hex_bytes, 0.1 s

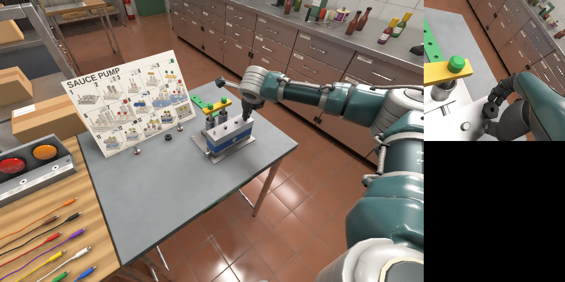R 131 488 561, -1 100 -1, 33 1 95, 30, tips 15 25 124, 24 69 125, 6 69 125, -10 40 61, -21 39 54. Base. Head -23 49. Camera 1471, 0 75 66, 100 0 0

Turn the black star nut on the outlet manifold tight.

8058068028047FD596B31800800800800800800800800800800800800800800800800800800800800
